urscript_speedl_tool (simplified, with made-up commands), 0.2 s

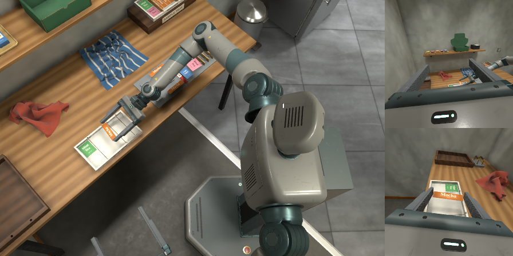R -267 1401 597, -71 44 -55, -61 0 79, 98. L -122 908 114, -55 7 83, 83 -11 55, 128. Base. Camera 1496, 7 91 40, 100 -8 0

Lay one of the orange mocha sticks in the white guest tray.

right: speedl(in_tool([-0.040, -0.013, 0.135, 0.30, -0.23, -0.18]), a=5)
right: rq_move(64)
left: speedl(in_tool([0.000, 0.000, 0.000, 0.00, 0.00, 0.00]), a=5)
left: rq_move(0)
set_base([0.000, 0.000, 0.00])
